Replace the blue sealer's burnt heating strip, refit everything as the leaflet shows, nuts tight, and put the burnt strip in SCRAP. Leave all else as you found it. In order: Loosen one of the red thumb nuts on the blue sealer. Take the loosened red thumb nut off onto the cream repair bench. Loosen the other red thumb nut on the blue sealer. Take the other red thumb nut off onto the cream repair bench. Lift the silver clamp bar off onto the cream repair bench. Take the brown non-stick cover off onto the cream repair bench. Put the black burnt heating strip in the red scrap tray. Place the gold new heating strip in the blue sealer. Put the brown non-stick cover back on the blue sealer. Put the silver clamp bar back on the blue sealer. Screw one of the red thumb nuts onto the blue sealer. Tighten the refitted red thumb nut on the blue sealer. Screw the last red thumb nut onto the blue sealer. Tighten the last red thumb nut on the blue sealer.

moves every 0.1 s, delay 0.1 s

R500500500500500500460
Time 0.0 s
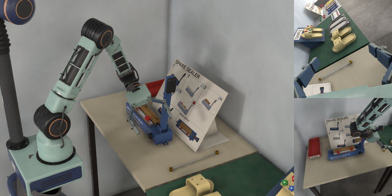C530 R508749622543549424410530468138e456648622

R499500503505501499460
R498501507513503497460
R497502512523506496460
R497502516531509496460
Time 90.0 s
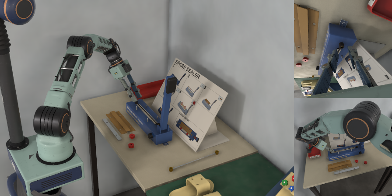C530 R488773728547585474549500587031e432680668

R500508500
R500507500
hold
hold
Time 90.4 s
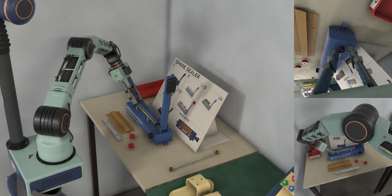C530 R488777728547585474549500587031e432682669

hold
R500500500500501500469
hold
hold
hold
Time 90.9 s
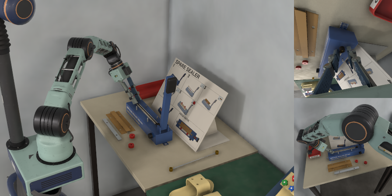C530 R488777728546585474550500587019e432682669

hold
hold
R500497500
R500491500
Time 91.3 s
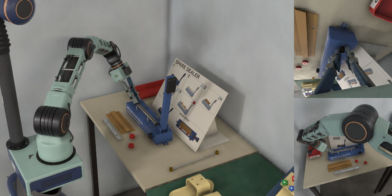C530 R488777728546585474550500587014e432682669

R500486500
R500485500
R498483501
R495478502500499500500
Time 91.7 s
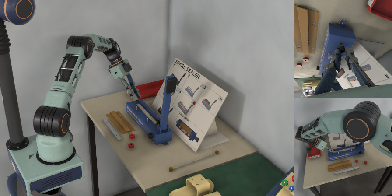C530 R488772728546585474550500587014e432680668

R484477508500497501500e496491496
R468480516500494502500
R455486521500490503500
R446491523500485504500
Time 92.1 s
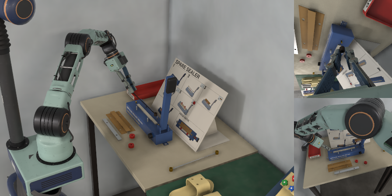C530 R481763731546586477545500589014e430676666

R444496523500477505500
R446500522501468505500
R453500521502461505500
R465500519503457502500
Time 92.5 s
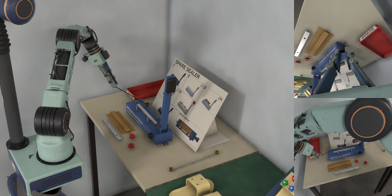C530 R460760741546588489519502598014e421670664

R485503520503456499500
R504507524503457495500e517485485
R524511528503466494500
R541514530502479496500
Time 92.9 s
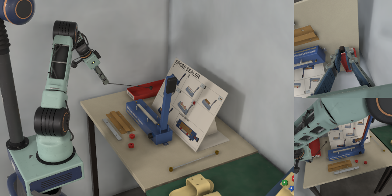C530 R449762751541587526449499586014e422660656

R550515529501490498500
R555514528501496499500
R554512526
R548511523
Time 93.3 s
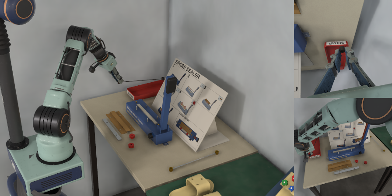C530 R465767762538586535432501573014e434669661

R539509518
R528506512
R518503507
hold
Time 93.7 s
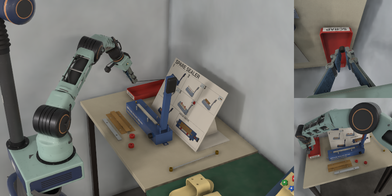C530 R485772772538585536431500573014e443683666

hold
hold
R501511499500495500500
R501523499500491500500
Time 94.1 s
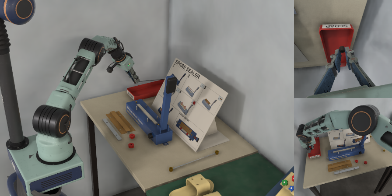C530 R487772773538585536431500573014e444684666

R501530500501493500500
R500531500501495500500
R500525500
R500515500
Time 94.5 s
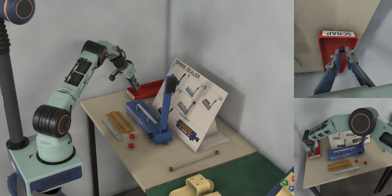C530 R487782772535585540425500566014e447687666

R499509500
R499507500
R500504500
hold
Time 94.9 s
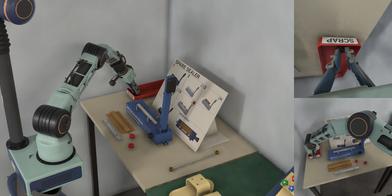C530 R487789772535584541424500565014e446690667

hold
hold
R500501500500500500510
R500501500500500500509
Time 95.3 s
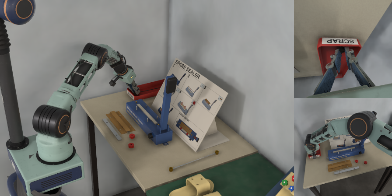C530 R487789772534585541424500565014e446690667

R500500500
hold
R500498500
R500490500
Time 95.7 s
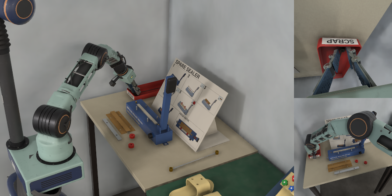C530 R487789772534585541424500565023e446690667

R500479500e503490494
R500470499e504485492
R500466497
R500458491500500501500
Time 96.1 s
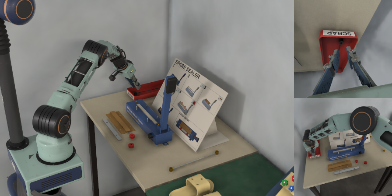C530 R487782772534585541424500565023e447686665

R500455480499500502500
R500465463499501504500
R499482447499501506500
R500495439499501506500
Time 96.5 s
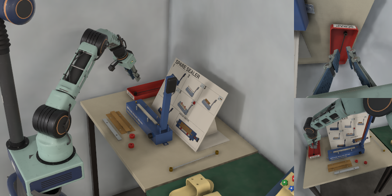C530 R487763760531586540425497565023e448670655

R500499438499501506500
R500501437498502505500
R501502437498503505500
R502502437498503504500e501477461
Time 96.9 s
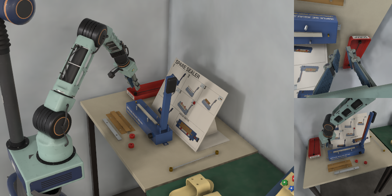C530 R487762736526588540426492567023e449653637

R503502436497503503500
R504501436497503502500
R504501438498503501500
R506502438497504500500
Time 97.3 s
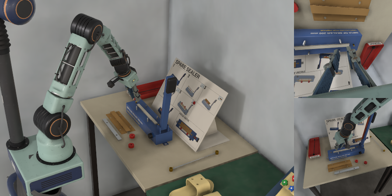C530 R488762705525590537430491571023e447642620

R507502438497504500500
R508501437497504499500
R510501437497505498500
R512501437495505499500
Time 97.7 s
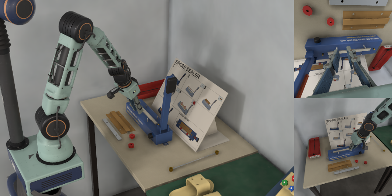C530 R490763681528590533434493574023e439635606

R514501439494505500500
R518501439493506501500
R521500440493506502500
R526500442492505504500
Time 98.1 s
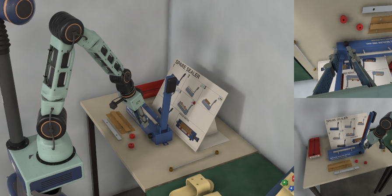C530 R497763650531592523441500580023e433632596

R530500444491505507500e515503485
R538499451491506509500e529507485
R546498459492506510500
R554499474493505511500
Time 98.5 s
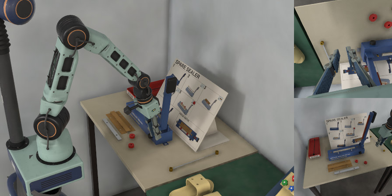C530 R511763627521597510447503585023e439634589

R558499490494505511500
R554499502495504509500
R548499508497503507500
R535500508498502505500
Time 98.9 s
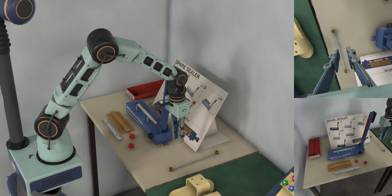C530 R535762623504600502452500587023e463645587

R523500507498501503500
R511500504
hold
hold
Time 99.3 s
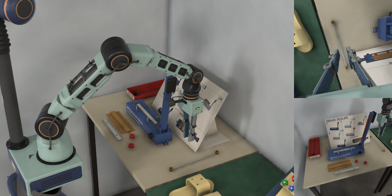C530 R544762626499600500453500588023e474653589

hold
R503510500
R507523499
R512536498e519520498
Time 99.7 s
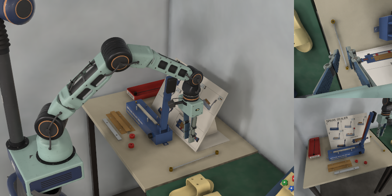C530 R544763625500600500453500588023e474654589

R514543497
R512543497
R508539499
R504527499
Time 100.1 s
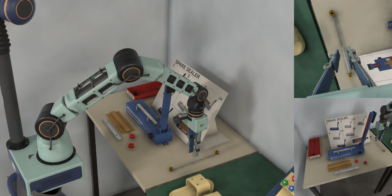C530 R550783624499600500453500588023e484664590

R501518500
R500512500
R500510500
R500505500
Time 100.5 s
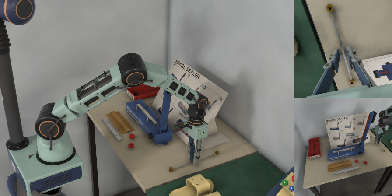C530 R550791624500600500453500588023e487669591

hold
hold
R500500500501501500477
hold
R500500500500500500500
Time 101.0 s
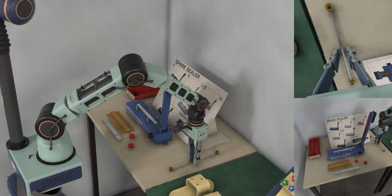C530 R550792624500600500453500588022e488670591

hold
hold
hold
R500495500
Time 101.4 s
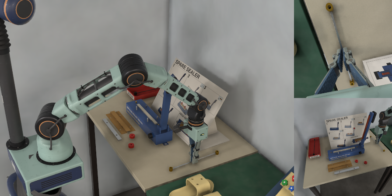C530 R550792624500600500453500588004e488670591

R500486500
R499479500
R500476500
R498471499
